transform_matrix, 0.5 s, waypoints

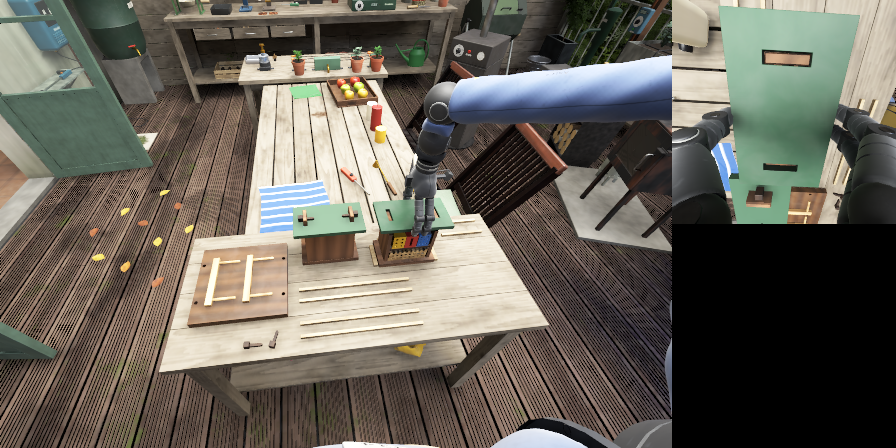R 760 -330 203, 1 1 -100, -100 0 -1, 124, tips 0 -75 177, 15 72 178, -15 72 178. Base. Camera 136 -17 863, 67 -7 -73, -11 -99 0
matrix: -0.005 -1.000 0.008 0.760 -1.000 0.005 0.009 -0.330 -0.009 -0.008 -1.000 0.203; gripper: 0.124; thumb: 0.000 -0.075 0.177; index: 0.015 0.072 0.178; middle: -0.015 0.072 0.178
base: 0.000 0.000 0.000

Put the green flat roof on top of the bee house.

matrix: -0.003 -1.000 0.012 0.761 -1.000 0.003 0.008 -0.330 -0.008 -0.012 -1.000 0.169; gripper: 0.109; thumb: 0.000 -0.051 0.179; index: 0.015 0.053 0.180; middle: -0.015 0.053 0.180
